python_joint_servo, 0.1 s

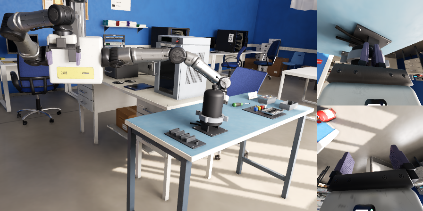R joints 117 1 -100 55 -63 98 -126, 591 32 418, 0 0 -100, 0 100 0, 94. L joints -52 107 -36 44 19 67 55, 247 839 92, 26 -22 -94, 64 77 0, 11. Torso joints 370. Base. Camera 1657 226 575, -94 17 -30, 16 99 5
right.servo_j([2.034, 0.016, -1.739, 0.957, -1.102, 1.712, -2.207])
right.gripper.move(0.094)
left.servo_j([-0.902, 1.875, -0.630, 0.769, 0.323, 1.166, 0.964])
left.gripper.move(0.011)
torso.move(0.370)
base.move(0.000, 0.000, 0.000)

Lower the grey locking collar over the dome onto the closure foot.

right.servo_j([2.034, 0.016, -1.739, 0.958, -1.102, 1.712, -2.207])
left.servo_j([-0.902, 1.873, -0.628, 0.766, 0.323, 1.164, 0.960])
left.gripper.move(0.000)
